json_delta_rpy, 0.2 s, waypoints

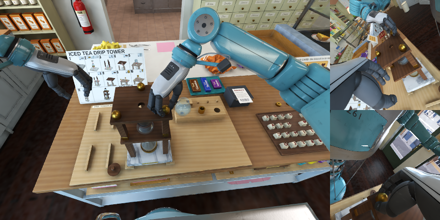R 388 -35 1109, -2 3 -100, -50 87 4, 19, tips 15 29 124, 23 62 126, 7 63 126. L 466 231 1123, 0 0 -100, -26 97 0, 36, tips 16 -21 124, 24 -72 125, 6 -72 125. Base. Camera 119 -7 1439, 63 -6 -78, -10 -100 0

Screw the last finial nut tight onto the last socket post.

{"right": {"position": {"x": -0.1, "y": 0.0, "z": -3.8}, "grip": 0.04, "thumb": {"thumb_x": 0.8, "thumb_y": 11.3, "thumb_z": -3.0}, "index": {"index_x": -0.9, "index_y": -5.5, "index_z": -1.5}, "middle": {"middle_x": -0.4, "middle_y": -6.9, "middle_z": -2.5}}, "left": {"position": {"x": -0.2, "y": 0.1, "z": -0.2}, "thumb": {"thumb_x": 0.7, "thumb_y": 0.6, "thumb_z": 0.0}, "middle": {"middle_x": -0.3, "middle_y": 0.1, "middle_z": 0.2}}}
